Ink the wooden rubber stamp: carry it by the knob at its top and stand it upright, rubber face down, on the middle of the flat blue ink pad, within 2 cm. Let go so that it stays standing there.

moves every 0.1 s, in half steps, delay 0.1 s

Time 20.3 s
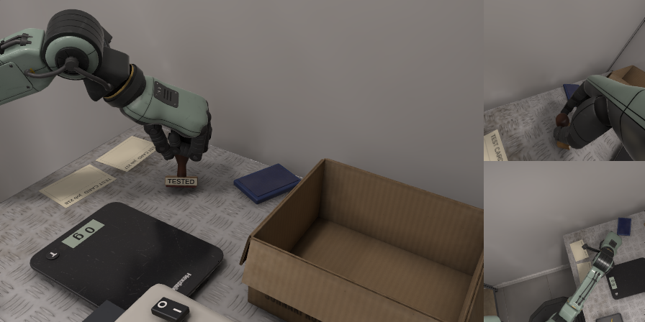C533 R476611428498592539600500505012t519535649i521578650m508553583r487549574e363579397

R500486486522500500500
R505474495512500500500
R525466498512500502500
R545466498514500502500
R562478496514500500500
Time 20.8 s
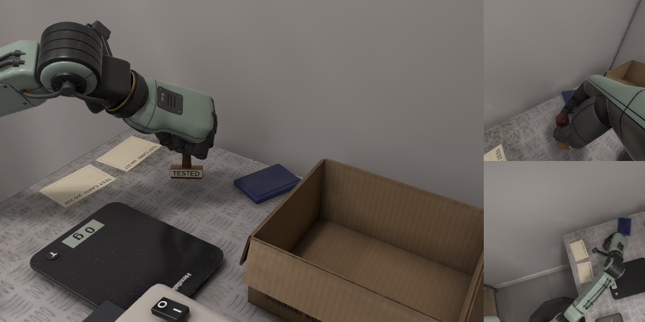C533 R483603427497585553600500505012t519535649i521578650m508553583r487549574e369577395

R567492497514500500500t502504499r500500499
R569498498516500501500
R567500497516500501500
R568504496514500500500
R568508496514500500500
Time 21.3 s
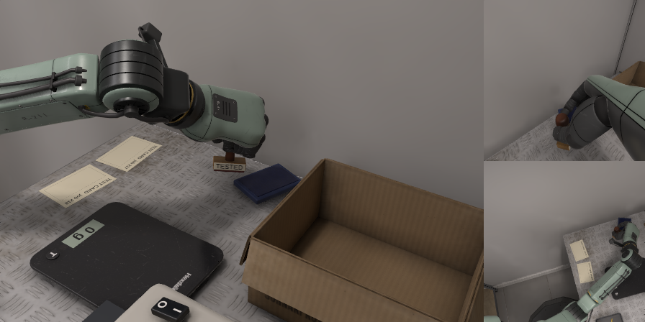C533 R502603426496576565600500507012t521534649i521578650m508553583r487549573e387571392

R560510496512502500500
R549510498510502500500
R535512500508502499500
R521512498506502499500
R509510497
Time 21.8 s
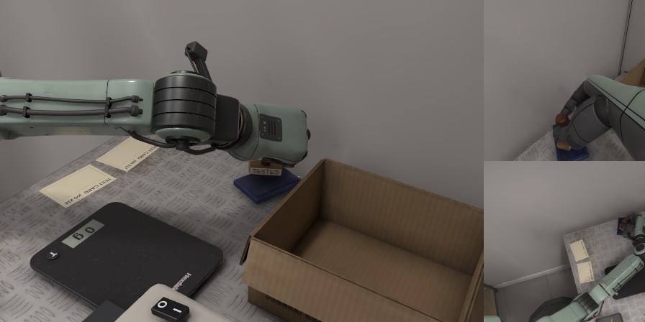C533 R512606426496570571600500506012t521534649i521578650m508553583r487549573e399564390

hold
hold
hold
R500504502497500495500
R500508502495500491500
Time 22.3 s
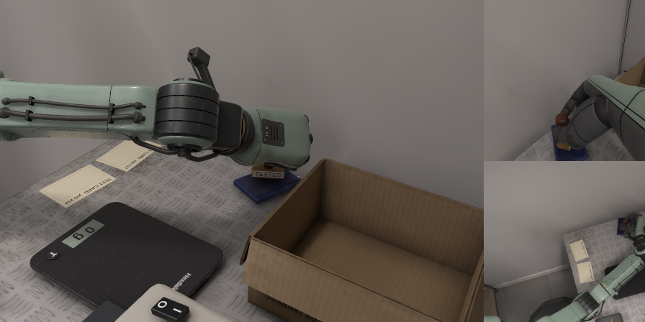C533 R512607426498571570600498506012t521534649i521578650m508553583r487549573e399564390

R500510502495500491500
R498510502495500493500
R498508502497500495500t499505499
R498504502499500496500
R500502500
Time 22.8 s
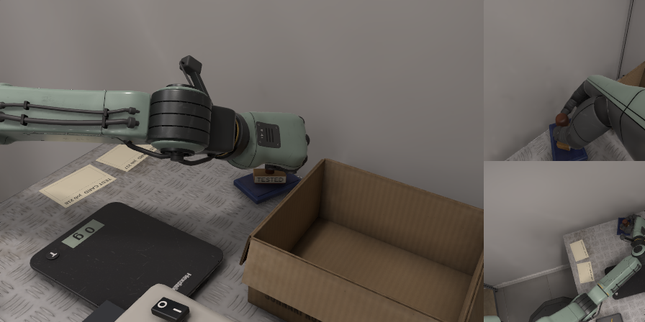C533 R512609427501573568600493506012t520535649i521578650m508553583r487549573e396566391

hold
hold
Rt501503500i500496500
Rt500501500i500499500
Rt500499500i500501500
hold
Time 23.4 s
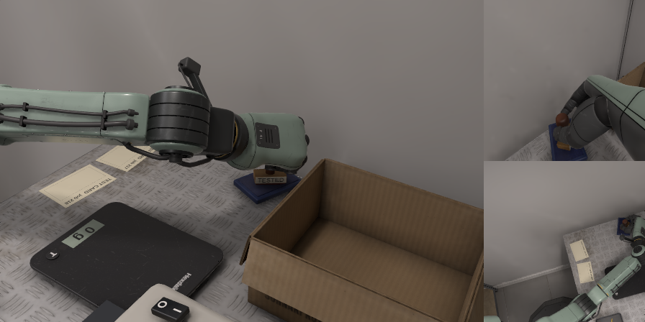C533 R512609426502573568600492506013t520534649i521579650m508553583r487549573e396566391

Rt500499500i500501500
Rt500499500i500501500
Rt500497500i500503500
hold
Rm500500502r500499502
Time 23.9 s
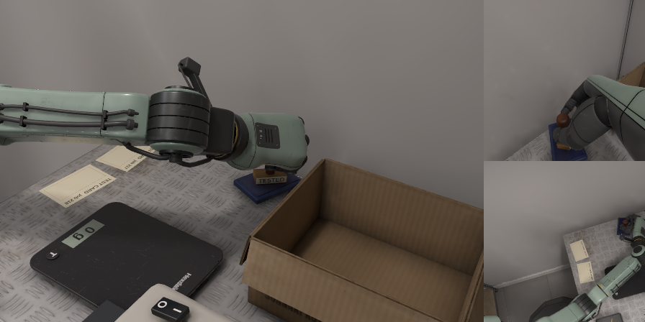C533 R512609427502573568600492506018t519531649i521582650m508553583r487549574e396566391

Ri499501500m500499504r500499504
Rt500499500m500499504r500499505
R499494496t500496500i499504500m500500503r500500504
R496484489t500492500i499507500m499500503
R492466478t500490500i499509500m499501502
R483448471t500489500i500510500m500501502r500500501
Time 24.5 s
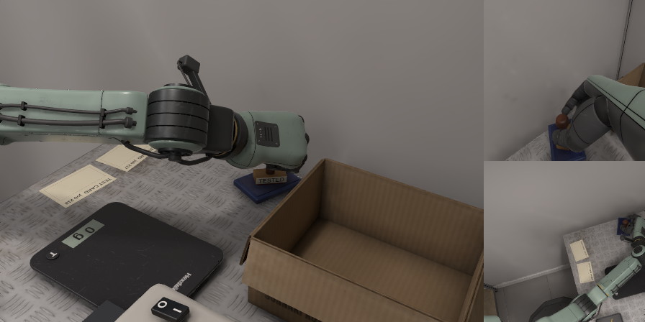C533 R512607425502573568600492506025t519525649i520587650m508552588r487548579e395566390

R467432468t500490500i500510500
R455424468
R452430471
R457444480
R470462487
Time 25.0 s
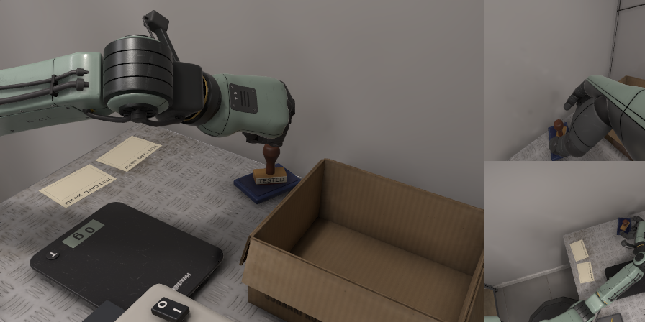C533 R501588416503574568600492505043t519514649i519599650m508553590r487548580e387570388

R483478493
R492490497
hold
R500500500
hold
